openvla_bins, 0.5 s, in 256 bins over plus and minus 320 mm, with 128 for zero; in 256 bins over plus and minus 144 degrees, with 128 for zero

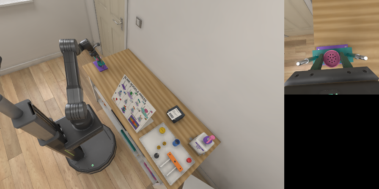R -461 -391 1457, 22 32 92, 60 70 -39, 53. Base. Camera 1928, 11 -55 -83

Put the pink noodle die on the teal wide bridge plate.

129 128 129 128 128 128 100 128 128 128
